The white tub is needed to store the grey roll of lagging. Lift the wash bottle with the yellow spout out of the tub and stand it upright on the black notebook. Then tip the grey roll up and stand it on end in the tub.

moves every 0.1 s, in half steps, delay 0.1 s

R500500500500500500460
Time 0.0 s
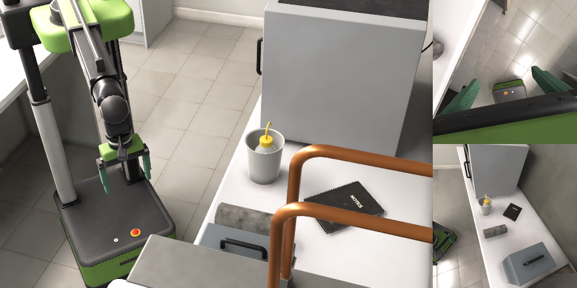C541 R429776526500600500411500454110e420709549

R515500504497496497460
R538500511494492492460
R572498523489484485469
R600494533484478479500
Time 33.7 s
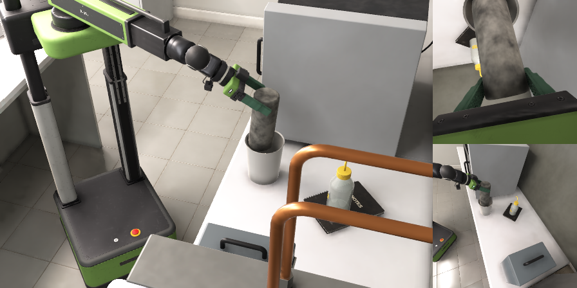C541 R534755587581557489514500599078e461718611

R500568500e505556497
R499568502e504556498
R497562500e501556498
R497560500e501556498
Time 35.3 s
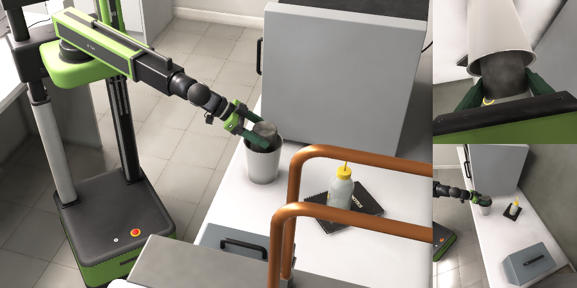C541 R534786587582557489514500599078e461748611

hold
R500502500500500500500
hold
R487498500
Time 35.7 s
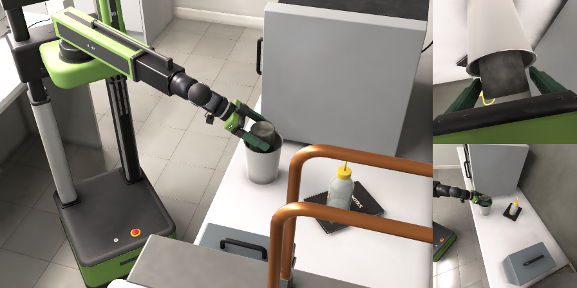C541 R534786587581557489514500599100e461748611

R470492501500500497500
R442486504499500492500
R420478506499500489510
R403474511497500487500
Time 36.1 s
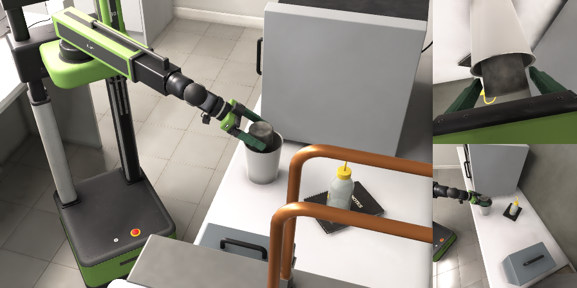C541 R530785587582556489514499599100e457748612

R399474512497498487500
R410476514499498489500
R429480514500500490500
R455488510499500494500
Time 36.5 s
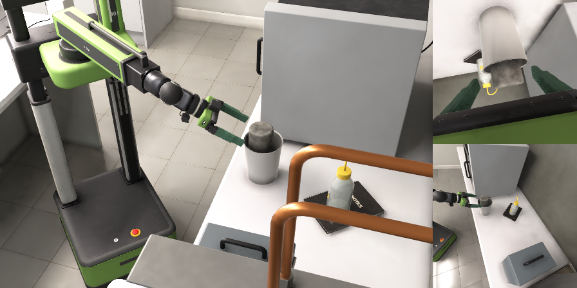C541 R513781589586549488513500599110e439748616

R478494505
hold
R500500500500500500500
hold
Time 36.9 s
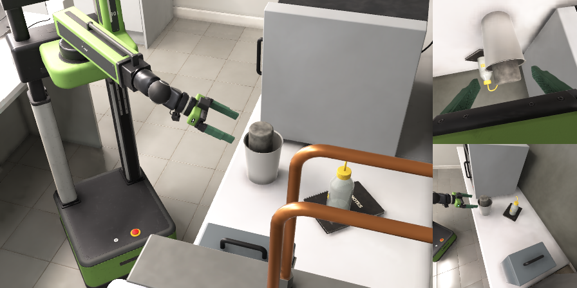C541 R507780590588547488513500599110e433748617

hold
hold
hold
hold
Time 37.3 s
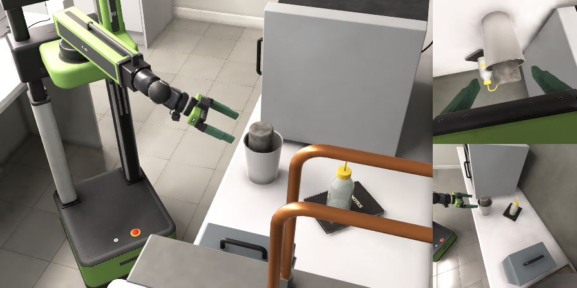C541 R507780590588547488514500599110e433748618

hold
hold
hold
hold
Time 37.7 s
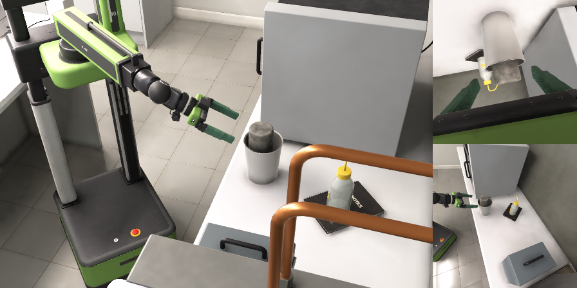C541 R507780590588547488514500599110e433748618

done
